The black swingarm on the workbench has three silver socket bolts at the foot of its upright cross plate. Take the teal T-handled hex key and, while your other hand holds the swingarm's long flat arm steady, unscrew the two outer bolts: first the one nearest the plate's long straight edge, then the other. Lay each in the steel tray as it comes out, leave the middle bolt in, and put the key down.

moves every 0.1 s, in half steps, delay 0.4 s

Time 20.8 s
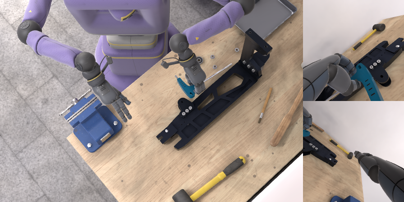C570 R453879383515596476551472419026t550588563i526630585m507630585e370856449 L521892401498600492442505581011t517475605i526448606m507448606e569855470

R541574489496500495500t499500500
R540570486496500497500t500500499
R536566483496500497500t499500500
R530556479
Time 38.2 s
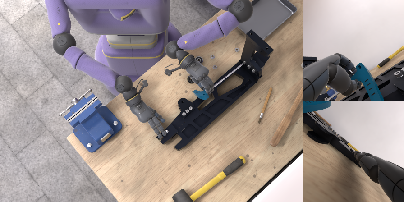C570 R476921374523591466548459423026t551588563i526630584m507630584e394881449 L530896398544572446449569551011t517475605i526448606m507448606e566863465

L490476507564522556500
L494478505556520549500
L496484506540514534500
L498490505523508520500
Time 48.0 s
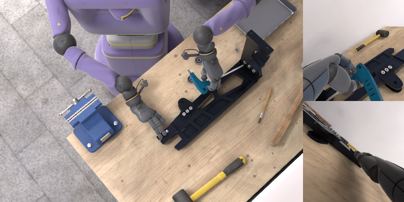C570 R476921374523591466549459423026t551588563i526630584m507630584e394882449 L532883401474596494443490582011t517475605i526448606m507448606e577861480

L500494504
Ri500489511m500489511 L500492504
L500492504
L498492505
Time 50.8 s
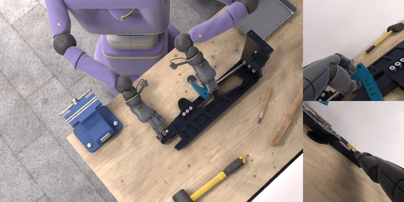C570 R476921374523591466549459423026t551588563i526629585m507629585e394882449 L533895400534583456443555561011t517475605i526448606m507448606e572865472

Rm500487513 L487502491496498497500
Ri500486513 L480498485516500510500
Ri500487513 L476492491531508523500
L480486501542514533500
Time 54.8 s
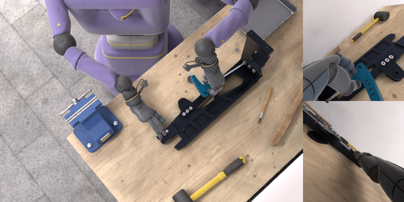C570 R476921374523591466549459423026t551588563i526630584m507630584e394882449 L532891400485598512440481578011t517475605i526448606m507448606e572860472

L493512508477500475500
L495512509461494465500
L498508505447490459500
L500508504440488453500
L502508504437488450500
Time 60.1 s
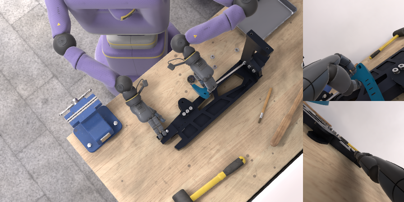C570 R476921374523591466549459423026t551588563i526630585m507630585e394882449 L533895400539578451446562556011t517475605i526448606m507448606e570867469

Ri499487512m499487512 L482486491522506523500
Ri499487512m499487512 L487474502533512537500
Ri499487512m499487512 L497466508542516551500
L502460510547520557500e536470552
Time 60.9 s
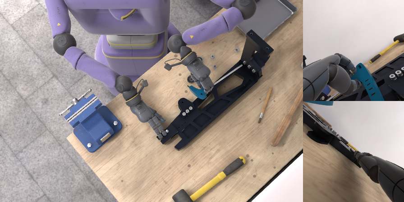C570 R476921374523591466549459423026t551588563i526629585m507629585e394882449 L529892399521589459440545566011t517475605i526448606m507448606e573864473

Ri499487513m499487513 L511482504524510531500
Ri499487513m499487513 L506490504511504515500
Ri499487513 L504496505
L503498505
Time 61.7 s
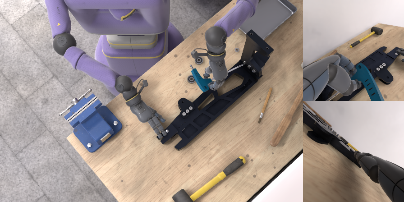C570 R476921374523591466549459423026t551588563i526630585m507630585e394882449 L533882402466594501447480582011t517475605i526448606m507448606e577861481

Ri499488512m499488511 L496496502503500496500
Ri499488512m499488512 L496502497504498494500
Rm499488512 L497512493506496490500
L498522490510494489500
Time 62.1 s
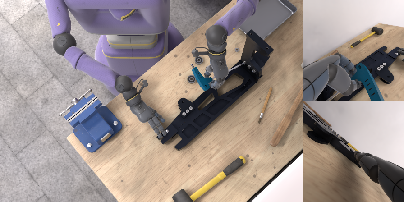C570 R476921374523591466549459423026t551588563i526630585m507630585e394882449 L533881402466594501447480582011t517475605i526448606m507448606e577861481

Ri499487512m499487512 L497528488513494485500
Ri499487512m499487512 L499528489513494485500
Ri499487512m499487512 L498528492511496486500
Ri499487513 L494524501507500486500
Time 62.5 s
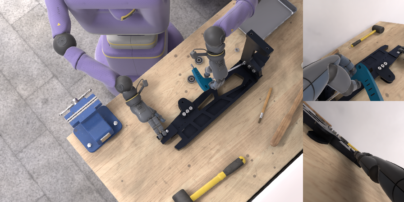C570 R476921374523591466549459423026t551588563i526630584m507630584e394882449 L533882401471596504444480581011t517475605i526448606m507448606e575860477

Rm499487513 L490518507503504488500
Ri499486513m499486513 L493508508501504493500
Ri499487513m499487513 L497502504501502497500
Ri499487513m499487513
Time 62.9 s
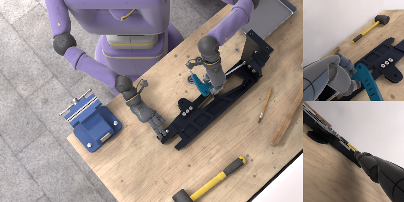C570 R476921374523591466549459423026t551588563i526630584m507630584e394882449 L533889399481597511440479577011t517475605i526448606m507448606e572860472

Ri499487513m499487513
Ri499487513m499487513 L499500503496500497500
Ri499487513m499487513 L495506504488500488500
Ri499487513 L493510508475498476500
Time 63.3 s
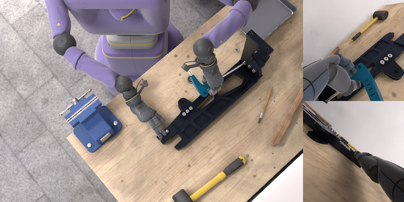C570 R476921374523591466549459423026t551588563i526630585m507630585e394882449 L532891400486598512440481578011t517475605i526448606m507448606e571861472

Ri499488512m499488512 L494510507459494464500
Ri499488512m499488512 L498508505445490455500
Ri499487512m499487512 L501506502439490451500
Ri499487512m499487512 L501508502437490450500
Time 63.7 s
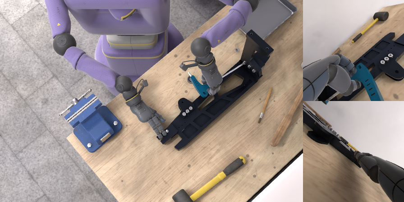C570 R476921374523591466549459423026t551588563i526630585m507630585e394882449 L531893401498600499438499579011t517475605i526448606m507448606e572861473

Ri499488512m499488511 L499508503440490453500e487522477
Ri499488512m499488512 L499508503447492459500e477520471
Ri499488512m499488512 L497506504460496468500
Ri499488512m499488512 L496504500476498478500
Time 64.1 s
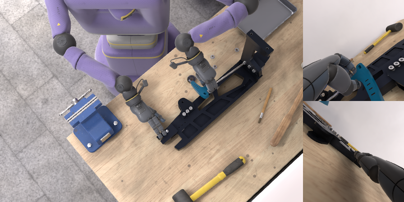C570 R476921374523591466549459423026t551588563i526630585m507630585e394882449 L532894400528588462441547566011t517475605i526448606m507448606e572866472

Ri499487513m499487513 L489500492495498494500
Ri499487513m499487513 L482496486511500508500
Ri499487513m499487513 L480484492523506525500
Ri499487513m499487513 L487474502534512539500
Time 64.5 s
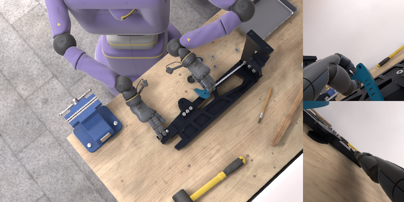C570 R476921374523591466549459423027t551588563i526630584m507630584e394882449 L532896399549564440454577544011t517475605i526448606m507448606e568869467

Ri499487513m499487513 L497464508542518551500
Ri499487512m499487512 L502460510547520557500
Ri499487512m499487512 L509458509549520561500e533472551
Ri499487512m499487512 L516458506551522565500
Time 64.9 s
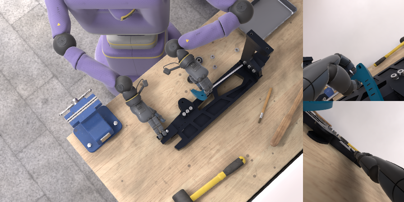C570 R476921374523591466549459423026t551588563i526630584m507630584e394882449 L529894398535579450444561557011t517475605i526448606m507448606e569867468

Ri499487512m499487512 L518460505546520560500
Ri499487513 L515472504535516545500
Ri499486513m499486513 L511482504522510527500
Ri499486513m499486513 L506490504510504513500
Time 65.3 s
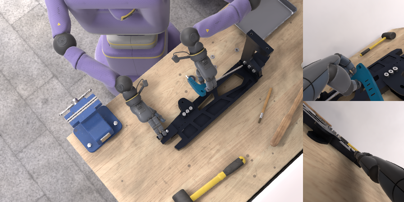C570 R476921374523591466549459423026t551588563i526630585m507630585e394882449 L530886400490598481439509579011t517475605i526448606m507448606e576862478

Ri499486513m499486513 L503496505
Ri499486513m499486513 L502498504
Ri499486513m499486513 L502496504
Ri499486513m499486513 L500492504
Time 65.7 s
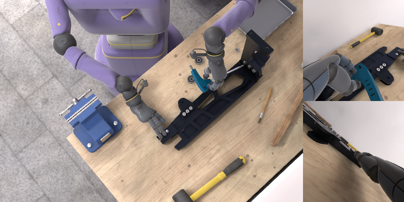C570 R476921374523591466549459423026t551588563i526629585m507629585e394882449 L532882401466594501447480582011t517475605i526448606m507448606e577861480

Ri499486514m499486514 L498490505
Ri499486514m499486514 L498492505502500499500
Ri499486513m499486513 L499496503503498496500
Ri499487513m499487513 L496504497504498494500
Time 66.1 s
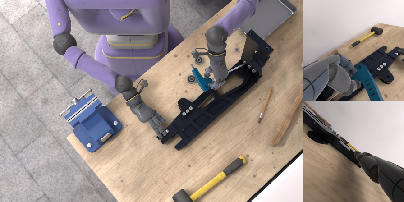C570 R476921374523591466549459423026t551588563i526629585m507629585e394882449 L533881402466594501447480582011t517475605i526448606m507448606e577861481

Ri499487512m499487512 L496514491506496490500
Ri499487512m499487512 L497524488512494488500
Ri499487512m499487512 L497528488513494485500
Ri499487512m499487512 L499528489513494485500
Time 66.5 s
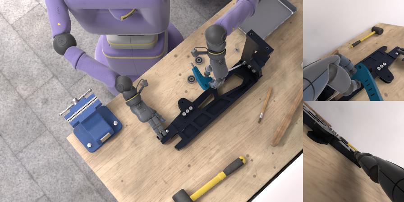C570 R476921374523591465549459423026t551588563i526629585m507629585e394882449 L533881402469595502446480581011t517475605i526448606m507448606e576861480

Ri499487512m499487512 L499526494511496486500
Ri499487512m499487512 L492524502507502486500
Ri499487512m499487512 L490520507503506488500
Ri499487512m499487512
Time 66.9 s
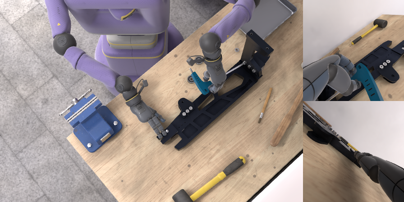C570 R476921374523591465549459423026t551588563i526629585m507629585e394882449 L533887400477597509440479578011t517475605i526448606m507448606e573860474

Ri499487512m499487512
Ri499487513m499487513
Ri499487513m499487513 Lt506463481
Ri499487513m499487513 L497500504496500495500
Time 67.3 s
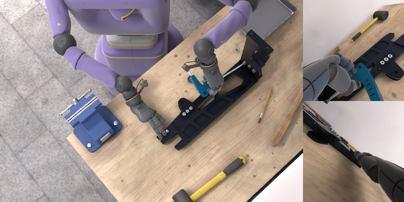C570 R476921374523591466549459423026t551588563i526629585m507629585e394882449 L532891400485598512441481578011t517475605i526448606m507448606e571861472

Ri499487513m499487512 L494508505487500486500
Ri499487512m499487512 L492512506475498474500
Ri499487512m499487512 L495510504458494462500e505504506
Ri499487512m499488512 L497506504444490456500e504508503
Ri499488512m499488512 L500506504437488452500
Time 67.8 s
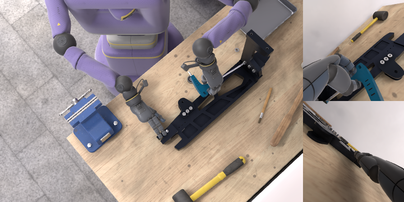C570 R476921374523591466549459423026t551588563i526630585m507630585e394882449 L531892400490599508440487579011t517475605i526448606m507448606e572861472

Ri499488512m499488512 L499508503437490452500
Ri499487513m499487513 L499508503442490452500
Ri499487513m499487513 L499508503449492458500
Ri499487513m499487513 L498504501461496470500e480516476
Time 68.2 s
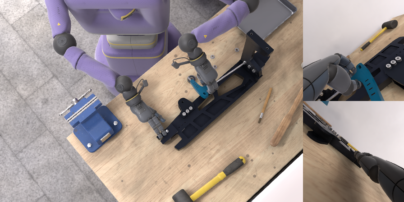C570 R476921374523591466549459423026t551588563i526630584m507630584e394882449 L532894400520594471439535571011t517475605i526448606m507448606e572864473

Ri499487513m499487512 L495502498475498481500
Ri499487512m499488512 L487498491495498494500
Ri499488512m499488512 L482496486513500509500
Ri499487512m499487512 L483482493526506527500
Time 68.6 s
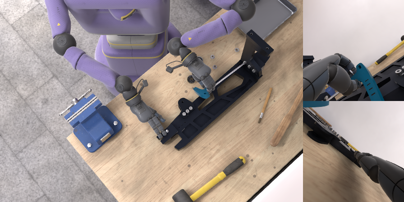C570 R476921374523591466549459423026t551588563i526630585m507630585e394882449 L532896399548565441453575545011t517475605i526448606m507448606e569869468

Ri499487512m499487512 L490472502535512541500
Ri499487512m499487512 L497464508543518553500
Ri499488512m499488512 L502460510548520559500e536468552
Ri499488512m499488512 L509458509550522563500
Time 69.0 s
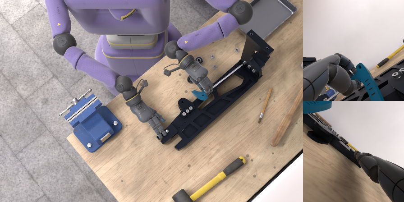C570 R476921374523591466549459423026t551588563i526630585m507630585e394882449 L530895398542573446448568552011t517475605i526448606m507448606e567868466

Ri499488512m499488512 L514458507550522563500
Ri499487512m499487512 L517462503545518556500
Ri499487513m499487513 L517472503534514544500
Ri499487513m499487513 L511482504522510527500
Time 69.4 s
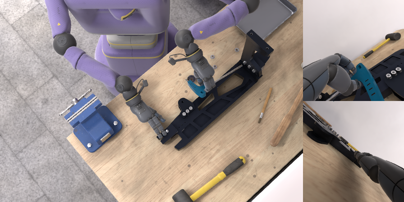C570 R476921374523591466549459423026t551588563i526630584m507630584e394882449 L529888400500596473438521576011t517475605i526448606m507448606e575862476

Ri499487513m499487512 L506492504
Ri499487513m499487512 L502496504
Ri499487512m499487512 L503498505
Ri499487512m499487512 L501496506
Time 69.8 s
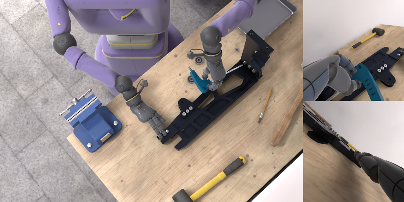C570 R476921374523591466549459423026t551588563i526630584m507630584e394882449 L532882401466594501447480582011t517475605i526448606m507448606e576861480

Ri499487512m499487512 L500492504
Ri499487512m499487512 L500490504
Ri499487513m499487513
Ri499487513m499487513 L496498502504498498500
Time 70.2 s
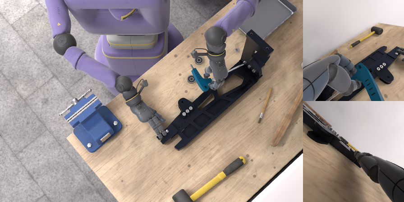C570 R476921374523591466549459423026t551588563i526630585m507630585e394882449 L533881402467594501447480582011t517475605i526448606m507448606e577861480

Ri499487513m499487513 L496504497506498495500
Ri499487513m499487513 L497514493506496490500
Ri499487513m499487513 L497524488509494487500
Ri499487513m499487513 L497528488513494485500
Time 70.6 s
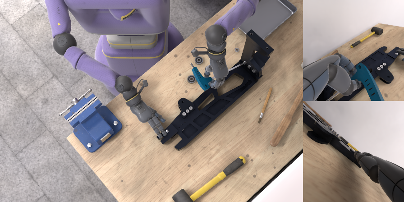C570 R476921374523591466549459423026t551588563i526630585m507630585e394882449 L533881402467595502446479582011t517475605i526448606m507448606e577861480

Ri499487512m499488512 L499530489513494485500
Ri499488512m499488512 L499528494509496487500
Ri499488512m499488512 L495524503507502486500
Ri499488512m499488512 L493518508503506488500
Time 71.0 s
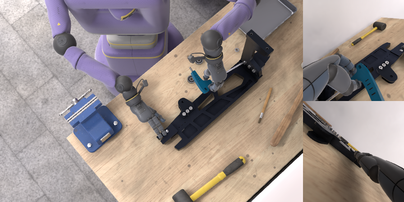C570 R476921374523591466549459423026t551588563i526630585m507630585e394882449 L532885400475597507442479579011t517475605i526448606m507448606e574860475

Ri499488512m499488512
Ri499488512m499488512
Ri499488511m499488511
Ri499488511m499488511
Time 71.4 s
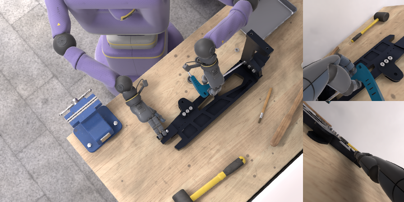C570 R476921374523591466549459423026t551588563i526630585m507630585e394882449 L531891400486598512441482578011t518475605i526448606m507448606e571861472

Ri499488512m499488512 L501498502
Ri499487512m499488512 L497498499
Ri499487512m499487512 L491498495
Ri499487513m499487512 L482498495501502502500
Ri499487513m499487512 L475494499499508503500
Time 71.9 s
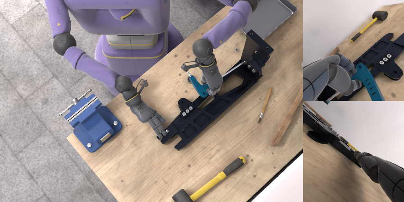C570 R476921374523591466549459423026t551588563i526630584m507630584e394882449 L531891400486598512441482578011t518475605i526448606m507448606e571861471

Ri499486513m499486513 L472490507496514506500
Ri499486513m499486513 L473490513496514506500
Ri499486513m499486513 L479490512496512506500t504463481
Ri499487513m499487513 L484492508498510505500
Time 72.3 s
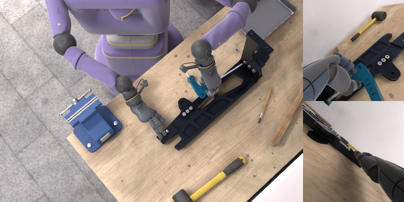C570 R476921374523591466549459423026t551588563i526630584m507630584e394882449 L528891399485598513442481580011t517475605i526448606m507448606e570861470

Ri499487513m499487513
Ri499486514m499486514 L496498502
Ri499487513m499487513 L498498501
Ri499487513m499487513
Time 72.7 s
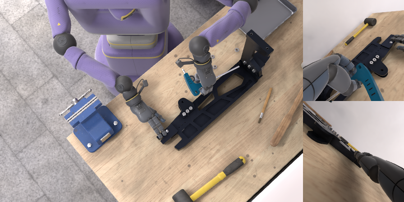C570 R476921374523591466549459423026t551588563i526630584m507630584e394882449 L524889401482598512451480585011t517475605i526448606m507448606e571861471

Ri499487513m499487513 L507490501497496504500
Ri499487512m499487512 L525476501493492512500
Ri499487513m499487512 L538464502489490519500
Ri499487512m499487512 L541464503487488519500
Ri499487512m499487512 L530472503490490516500
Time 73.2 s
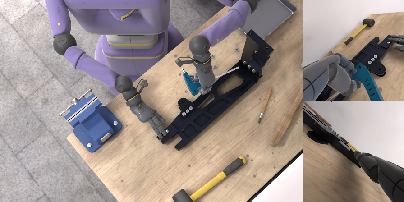C570 R476921374523591466549459423026t551588563i526630585m507630585e394882449 L525888401479597510450480584011t517475605i526448606m507448606e571861472

Ri499487512m499487512 L515484504
Ri499488512m499488512 L505492502
Ri499488512m499488512 L502496504
Ri499488512m499488512 L502496504
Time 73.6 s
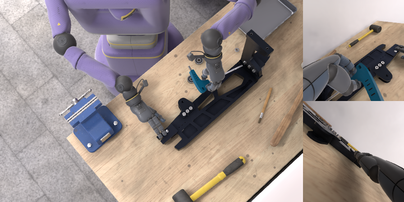C570 R476921374523591465549459423026t551588563i526629585m507629585e394882449 L532882401467594501447480582011t517475605i526448606m507448606e576862479

Ri499487512m499487512 L500492504
Ri499487513m499487512 L500490504
Ri499487513m499487512 L498492505
Ri499487512m499487512 L498498501503498496500
